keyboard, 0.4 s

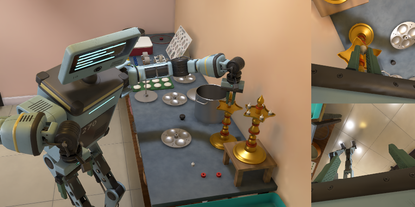R -266 787 727, 0 100 0, -55 0 -84, 110. L 388 847 1346, 0 100 -1, -95 0 31, 16. Base. Camera 1169, 0 54 84, 100 0 0

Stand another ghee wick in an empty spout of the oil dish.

L> d13 f24 w7 x1
